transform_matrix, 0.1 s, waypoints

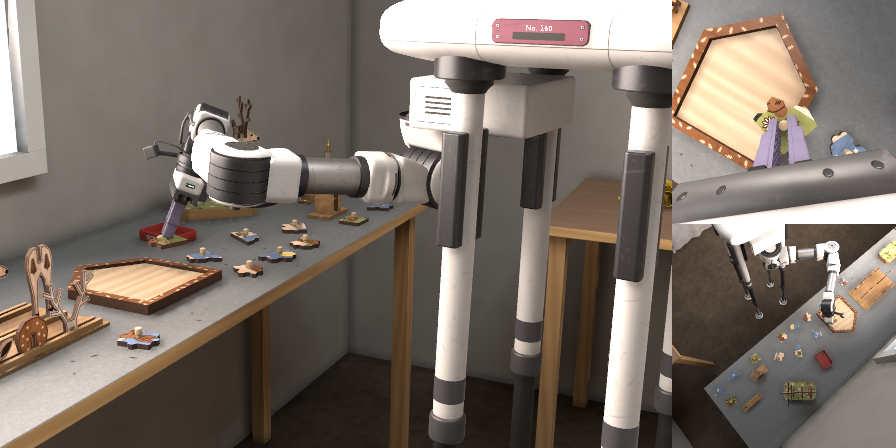R 740 149 940, 25 28 -93, 75 -66 1, 10. Base. Camera -463 1308 1385, 55 -79 -25, -82 -57 1
matrix: 0.609 0.752 0.254 0.740 0.697 -0.659 0.282 0.149 0.379 0.005 -0.925 0.940; gripper: 0.010
base: 0.000 0.000 0.000

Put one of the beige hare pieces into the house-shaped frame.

matrix: 0.360 0.920 0.154 0.680 0.855 -0.391 0.340 0.164 0.373 0.009 -0.928 0.933; gripper: 0.000
